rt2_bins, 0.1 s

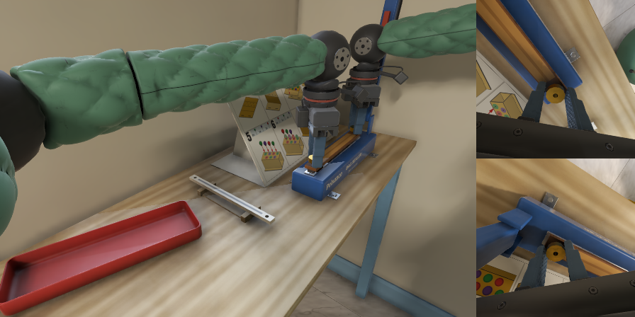R 946 -197 87, 0 0 -100, -99 15 0, 27. L 802 -27 88, 0 0 -100, -99 16 0, 30. Camera 304 197 369, 88 -10 -47, -13 -99 -5

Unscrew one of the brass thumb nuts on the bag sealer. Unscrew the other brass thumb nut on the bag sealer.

0 128 128 128 127 128 158 213 128 128 128 128 128 158 206
